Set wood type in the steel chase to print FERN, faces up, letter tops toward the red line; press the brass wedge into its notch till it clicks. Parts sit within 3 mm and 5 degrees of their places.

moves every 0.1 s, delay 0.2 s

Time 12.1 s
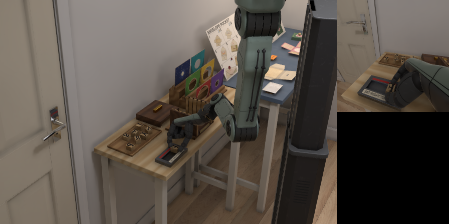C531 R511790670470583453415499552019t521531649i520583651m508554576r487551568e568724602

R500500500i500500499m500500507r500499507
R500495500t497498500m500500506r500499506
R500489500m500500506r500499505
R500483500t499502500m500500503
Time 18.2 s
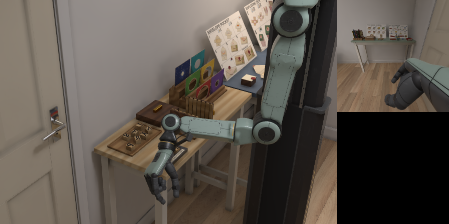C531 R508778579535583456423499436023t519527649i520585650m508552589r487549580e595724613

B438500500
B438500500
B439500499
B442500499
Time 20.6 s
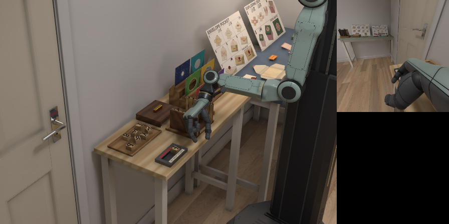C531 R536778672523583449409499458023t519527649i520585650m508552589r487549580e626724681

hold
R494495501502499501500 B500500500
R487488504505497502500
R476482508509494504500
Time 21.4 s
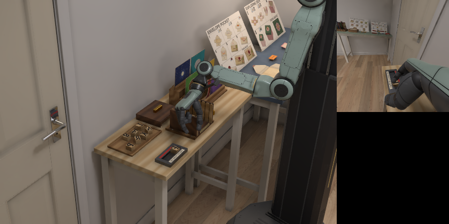C531 R523770679519592465414499450023t519527649i520585650m508552589r487549580e613722686

R460478513515490510500
R460479514514489512500
R460480514514489512500
R459481514513489512500
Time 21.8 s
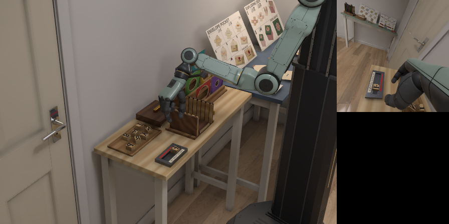C531 R505760685508599489423499436023t519527649i520585650m508552589r487549580e599718689

R460482515513489513500
R460483515513489514500
R461485514512489515500
R464489514510489514500
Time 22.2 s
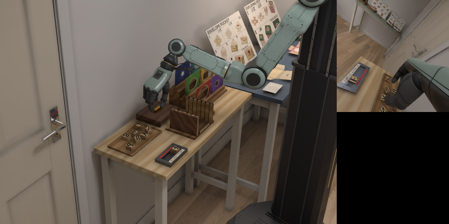C531 R485752693489599509436500423023t519527649i520585650m508552589r487549580e586713691

R470493512508491512500
R479498509506494509500
R489503505503497506500
R496503502501499503500
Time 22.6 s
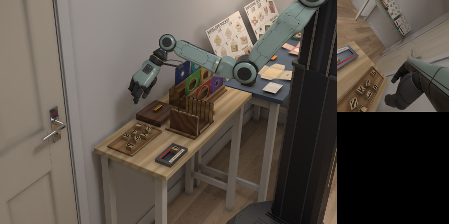C531 R469748699469593519448500414023t519527649i520585650m508552589r487549580e580709693

hold
hold
hold
R500504500e500504500
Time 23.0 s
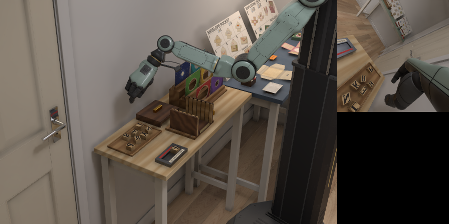C531 R467749699465591520450500413023t519527649i520585650m508552589r487549580e580709693

R500510500e500510500
R500516499e500517500
R500521499e500520500
R500526500e501521500
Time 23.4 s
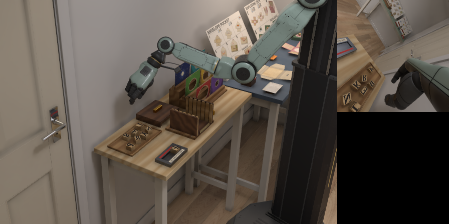C531 R467752699465591520450500413023t519527649i520585650m508552589r487549580e580713693

R500524500e500520500
R500520500e500520500
R500518500e500520500
R500519500e500520500
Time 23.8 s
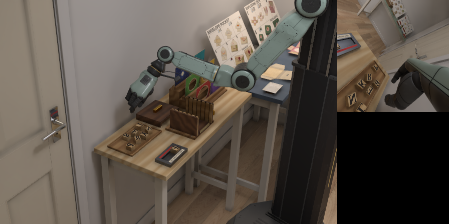C531 R467763699465591520450500413023t519527649i520585650m508552589r487549580e580722693

R500521500e500520500
R500520500e500520500
R501519500e500520500
R501519500e500520500
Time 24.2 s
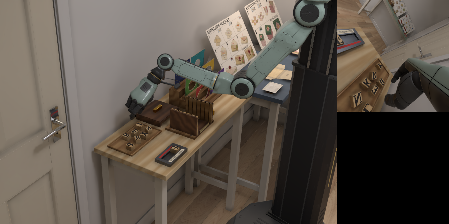C531 R467772699465591520450500413023t519527649i520585650m508552589r487549580e580731693

R500519500e500520500
R500516500e499520500
R500511500e499517500
hold
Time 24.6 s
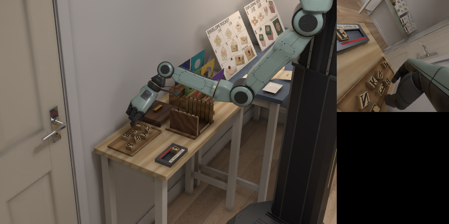C531 R467780699465591520450500413023t519527649i520585650m508552589r487549580e580740693

hold
hold
hold
hold
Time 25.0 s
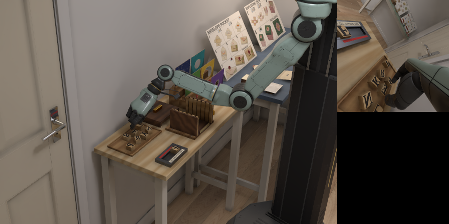C531 R467782699465591520450500413023t519527649i520585650m508552589r487549580e580742693

R498504501
R496509502500499500500
R496514502
R497517501
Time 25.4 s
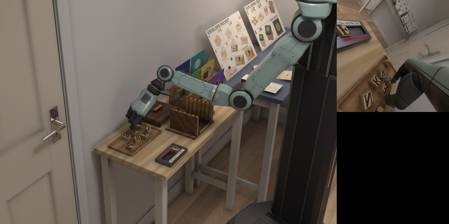C531 R466784700465591520450500413023t519527649i520585650m508552589r487549580e579742694

R499515500
R500512500
R500508500
R501505500
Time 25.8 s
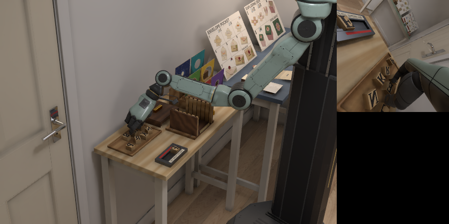C531 R465790700465591520451500413023t519527649i520585650m508552589r487549580e579741694

hold
hold
Rt500502500
Rt500506500i500496501
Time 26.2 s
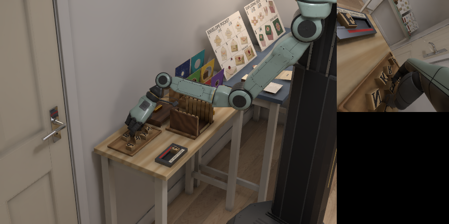C531 R465792700465591520451500413023t519527649i520585650m508552589r487549580e579742694

Rt501509500i501493501
Rt500511500i501490500
Rt500505500i501493500
Rt500502499i500495499
Rt501506498i501491498m500500497r500500497
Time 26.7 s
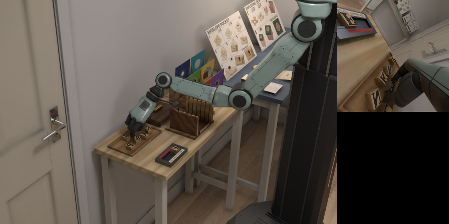C531 R465792700465591520451500413014t519534649i520581651m508552589r487549580e579742694

Rt501508497i501490497m501500496r500500496
R500499500t501511498i501490498
R500496499t501510498m500500496r500500497
R500491499m500500496r500500497
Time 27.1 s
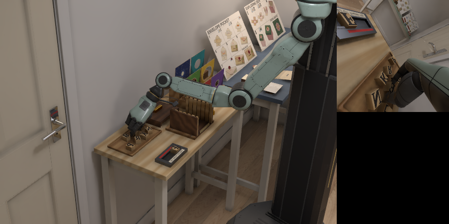C531 R465792700465591520451500413014t519533649i520579650m508552586r487549576e579742694

R500488500
R500487500m500500496r500500497
R499487500
R500489500m500500496r500501497
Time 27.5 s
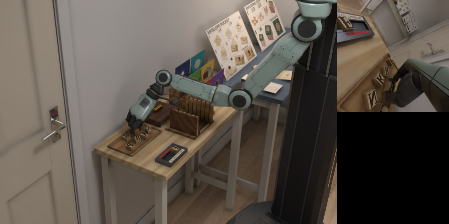C531 R465787700465591520451500413014t519533649i520580651m508553581r487549573e579741694

R500493500
Rm500501497r500501497
hold
Rr499501498
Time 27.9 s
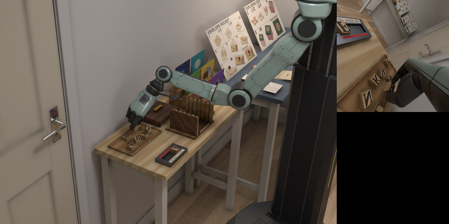C531 R465784700465591520451500413014t519533649i520580651m508553577r487550569e578741694

R501499499
R504497495500505500500
R509495491501511500500
R515495484501517499500
R519495479501522499500
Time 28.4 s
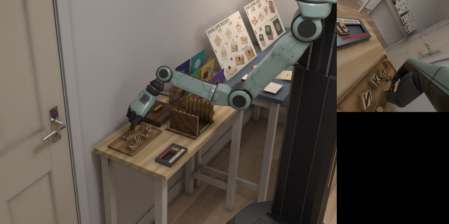C531 R467783699466591522446500416014t519533649i520580651m508554576r486551568e582743692

R521496477501525499500
R521497477501526499500
R521498477501526499500
R521499477501526499500
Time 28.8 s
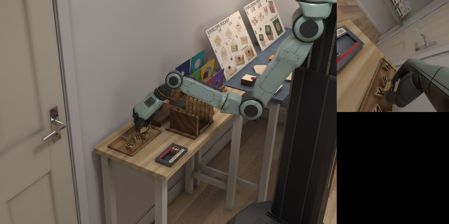C531 R476781690477592533421502439014t519533649i520580651m508554576r486551568e593750682

R521499477501526498500
R521500478501526498500
R520500478501526498500
R520501478501526498500
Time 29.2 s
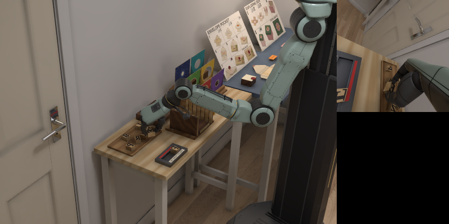C531 R486780681494592540403504476014t519533649i520580651m508554576r486551568e599752675

R520501478500526498500
R521502478500527498500
R520503479500526497500
R519505480500524497500
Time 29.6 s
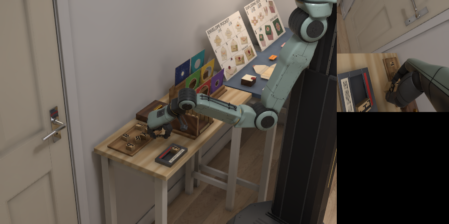C531 R496781672511592539401506516014t519533649i520580651m508554576r486551568e599752669

R516506484500520498500
R512506489500514498500
R507506494499508498500
R503505496499504499500
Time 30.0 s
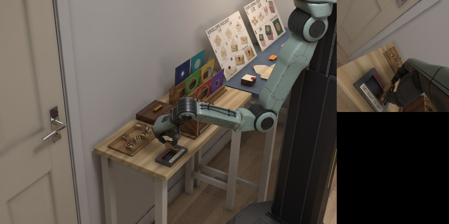C531 R505783664525591532412507547014t519533649i520580651m508554576r486551568e596750664

hold
hold
R500500500500500499500
hold
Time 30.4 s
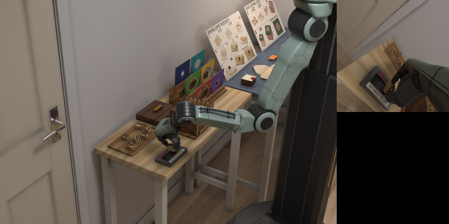C531 R506784662528591530415508552014t519533649i520580651m508554576r486551568e595750664

hold
hold
hold
R501505501500499501500
R502510501501499501500
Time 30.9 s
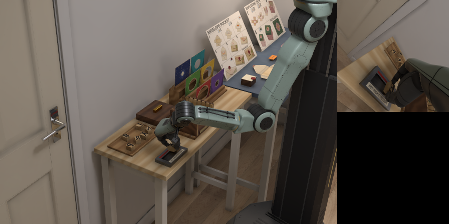C531 R506784662528591530415509552014t519533649i520580651m508554576r486551568e595750664

R502510501501499501500
R501507501
R500506501
R500505501
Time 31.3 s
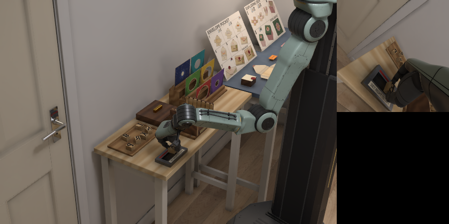C531 R507788663527591531414507551014t519533649i520580651m508554576r486551568e597751664

R499503501
R499501501
R499501501500500501500
R499501501501500502500
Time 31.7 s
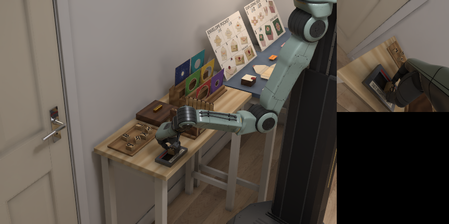C531 R507789663527591531414507551014t519533649i520580651m508554576r486551568e597751665

R501501500502500503500
R502501500503500504500
R502501500502500504500
R502501500502500503500
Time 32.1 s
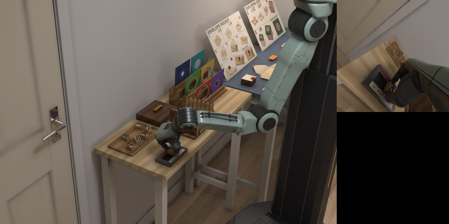C531 R507790663523591533414503551014t519533649i520579651m508554576r486551568e600751665

hold
hold
hold
Rt501505499i501495499
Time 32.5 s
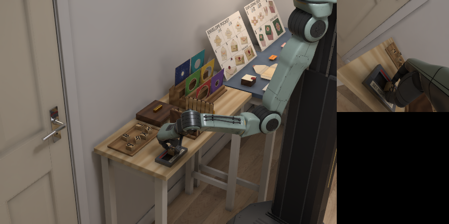C531 R507790663520591535414499551014t520533649i520579651m508554576r486551568e601752665

Rt500501500i500500501
Rt500499500i500501500
hold
Rt500499500i500501499
Rt500499500
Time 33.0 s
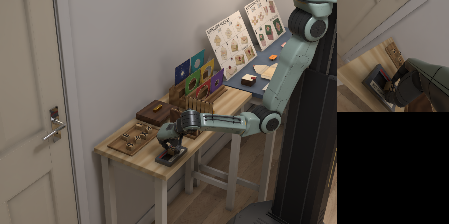C531 R507790663520591535414499551017t520531649i520581651m508554576r486551568e601752665

Rt500495500i499505500m500500501r500500501
Rt500493499i499505499m500499506r500498506
Rt500493499i500503499m500500507r501497508
Rm500500507r501498508
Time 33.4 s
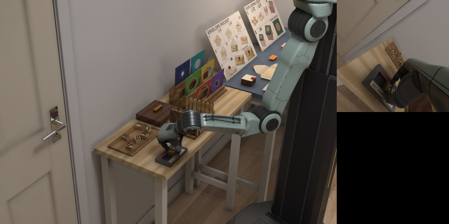C531 R507790663520591535414499551022t519528649i520585651m508553578r486550569e601752665

R500497500t500501500m500500507r500500506
R500492500t500503500i500499500m500500503
R496487503497502502500m500500503r500500502
R490483509492507506500m499500502r500500501
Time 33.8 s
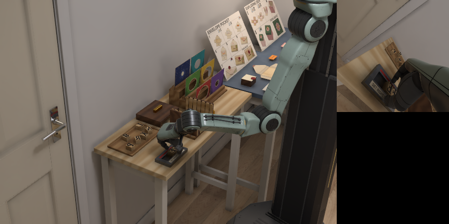C531 R507789663520591535414499551024t520526648i520585650m508553587r486548578e601752665

R485484514488511509500t500502500i500498500
R481487518485513511500t500500501i500501500m500500502r500500501
R478490519484515514500
R478492519485515515500t500499500
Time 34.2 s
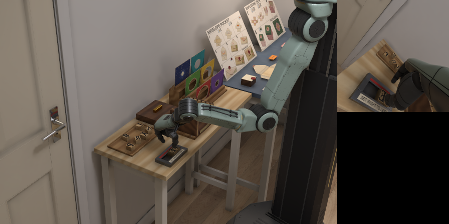C531 R500782668512598516423499564022t520528648i520585650m508552588r486548579e598751668

R479494518486515516500
R480496518487515517500
R481497518488515518500
R481498517489515519500
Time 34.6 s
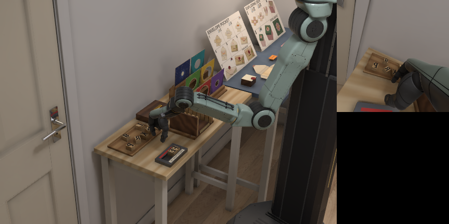C531 R489780675490599493440500580024t520527649i520586650m508553589r486548580e597751672

R481501516490515519500
R481503516491515520500
R483506514493513518500
R487508510495511514500
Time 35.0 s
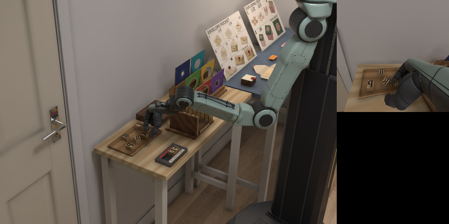C531 R479779682459590482461500592024t520527648i520586650m508553589r486548580e600753675

R491508506498507510500
R496507503499503505500
R499505501500502502500
hold
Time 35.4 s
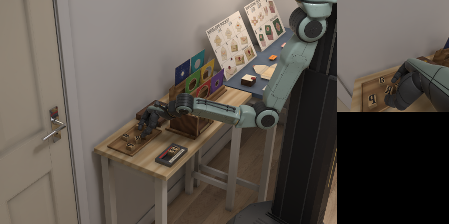C531 R474782685444581483471501596024t520527648i520586650m508553589r486548580e602753675

hold
hold
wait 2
R494503503
R489507505
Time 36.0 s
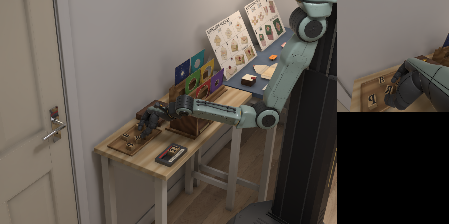C531 R474783685444581484472500596024t520527648i520586650m508553589r486548580e603753675

R490513504
R494517502
R498515501
R500511500
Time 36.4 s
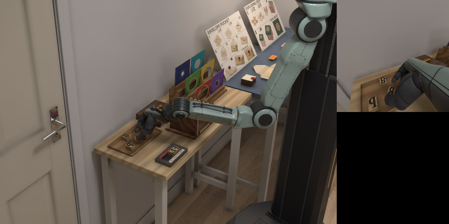C531 R470788687444581484472500596024t520527648i520586650m508553589r486548580e599752675

R500508500
R500505500
hold
hold
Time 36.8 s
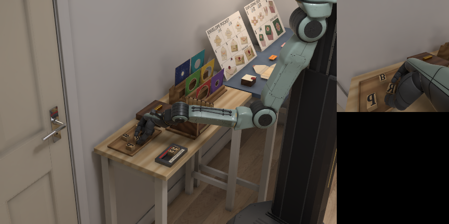C531 R470792687444581484472500596024t520527648i520586650m508553589r486548580e599752676

Rt500501500
Rt500505500i500496500
Rt500508500i500492500
Rt500511500i501490500
Rt499500500i500498500
Rt500502499i500497499m500500499r500500498
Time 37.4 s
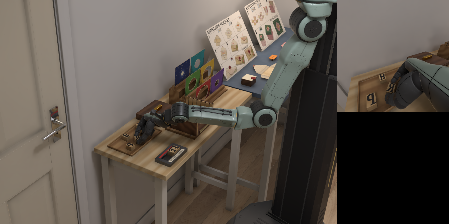C531 R470792687444581484472500596016t520532649i520581650m508553589r486548580e600752676

Rt501505498i501494498m500500496r500500496
R500496500t501507498
R500491500t501508499i501494499m500500496r500500496
R500487500m500500496r500500497
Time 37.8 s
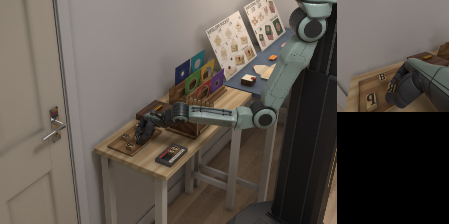C531 R470792687444581484472500596015t520532648i520580650m508553587r486548577e600752676

R500486500m500500496r500500497
R500487500i501493498m500500496r500501497
R499489500
R500493500m500500496r500501497
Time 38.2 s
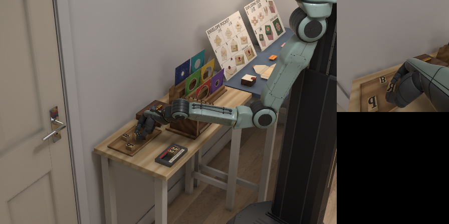C531 R470786687444581484472500596014t520534649i521580650m508553582r486548573e599752676

hold
Rm500500497r500501497
Rm500501498
R500500499500499500500
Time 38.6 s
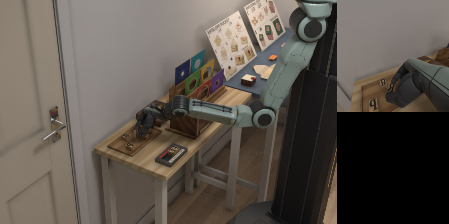C531 R470784687444581484472500596014t520533649i521580650m508553577r486550569e599752675

R504497496499497500500r500502499
R510494492499494500500
R520493485499488500500
R529494478498482500500
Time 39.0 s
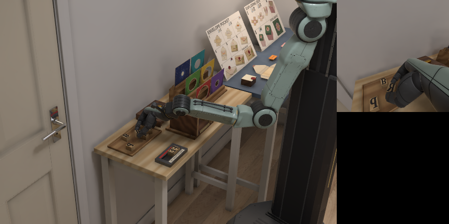C531 R472783685445581480467501595014t520533649i521580650m508554576r486552568e602753676

R534496474497479499500
R535498472497477499500
R534500472497477499500
R533501472497478498500
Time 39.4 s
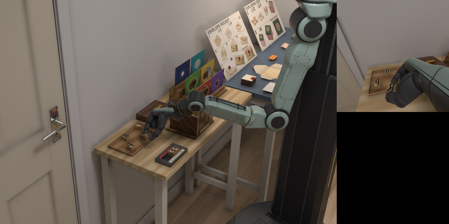C531 R487781673454581463441504580014t520533649i521580650m508554576r486552567e617757678

R529503475497480498500
R524505480498483498500
R518507485498487499500
R512507489498491499500
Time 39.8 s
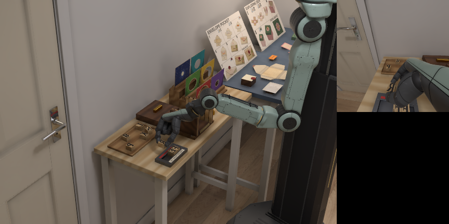C531 R500782662470581449420508559014t520533649i521580650m508554576r486552567e628758678

R507506494499495499500
R503505498
R501503499
hold
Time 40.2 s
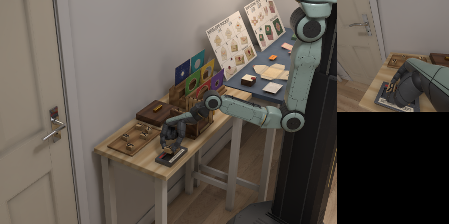C531 R504784659475580445415509552014t520533649i521580650m508554576r486552567e630758678

R500500500
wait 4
R500504500500499499500
R500509500
R500509501
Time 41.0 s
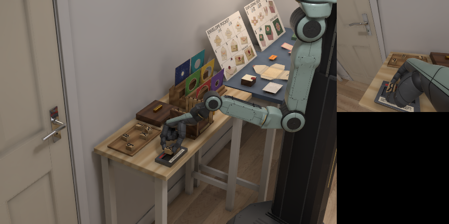C531 R504785659475580445415509552014t520533649i521580650m508554576r486552567e630758678

R501507501
R501506500
R501505500
R499503501
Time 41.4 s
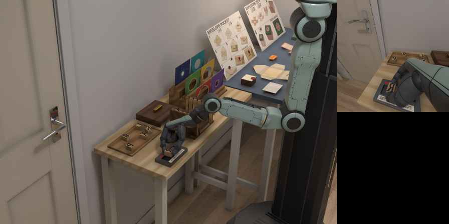C531 R505789659476580445415510551014t520533649i521580650m508554576r486552567e631758678

R498502501
R499502501501500501500
R499500501502500502500
R500500500502500503500t501508498i500495499
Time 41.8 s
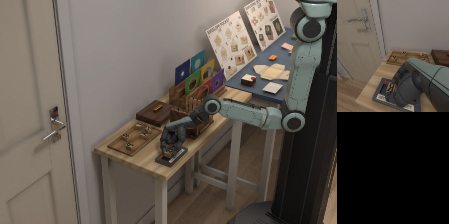C531 R504790659476580445415510551015t520533649i521580649m508554576r486552567e631758678

R501501500502500504500
R502502500502500504500
R502501500502501503500
R501501500501501502500
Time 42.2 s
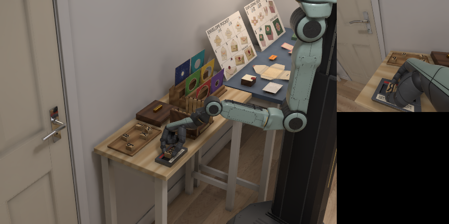C531 R504790659472581448414504551015t520533649i520580649m508554576r486552567e634758678

hold
hold
R500500500t501505499i501495499
Rt500502500i500498500
